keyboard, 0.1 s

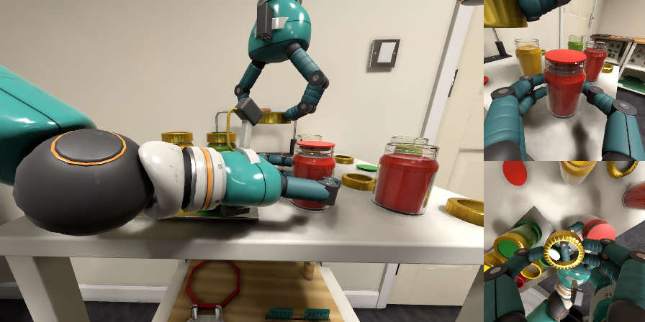R 50 0 267, 0 100 1, 81 1 -59, 50, tips 0 -36 134, 12 31 131, -12 32 131. L 98 80 225, 85 16 49, 50 1 -87, 51, tips 0 33 145, 12 -35 146, -12 -34 146. Base. Camera 926, 0 25 97, 100 0 0

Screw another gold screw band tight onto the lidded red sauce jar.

R> d14 f5 s14 q7 x15 L> x15
